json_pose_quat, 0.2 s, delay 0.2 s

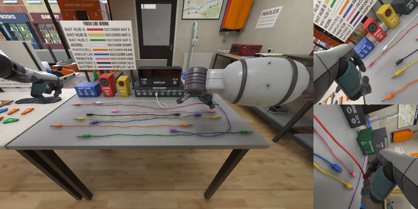R 736 -294 94, -4 -67 -74, 98 -16 9, 0, tips 24 44 133, 27 72 136, 9 56 78. L 700 497 150, 10 26 -96, -100 1 -10, 5, tips 24 -40 133, 26 -77 135, 9 -54 93. Base. Head 0 33. Camera 267 0 399, 84 0 -55, 0 -100 0
{"right": {"position": [0.736, -0.294, 0.094], "rotation": [0.265, 0.720, 0.592, -0.248], "gripper": 0.000, "thumb": [0.024, 0.044, 0.133], "index": [0.027, 0.072, 0.136], "middle": [0.009, 0.056, 0.078]}, "left": {"position": [0.700, 0.497, 0.150], "rotation": [0.129, -0.703, 0.697, 0.059], "gripper": 0.005, "thumb": [0.024, -0.040, 0.133], "index": [0.026, -0.077, 0.135], "middle": [0.009, -0.054, 0.093]}, "base": [0.000, 0.000, 0.000], "head": [0.000, 0.577]}

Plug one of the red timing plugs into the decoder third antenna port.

{"right": {"position": [0.715, -0.277, 0.115], "rotation": [0.291, 0.620, 0.691, -0.230], "thumb": [0.026, 0.058, 0.126], "index": [0.030, 0.059, 0.129]}, "left": {"position": [0.700, 0.496, 0.149], "rotation": [0.129, -0.703, 0.697, 0.060], "gripper": 0.006, "thumb": [0.024, -0.039, 0.133], "index": [0.027, -0.077, 0.136]}}
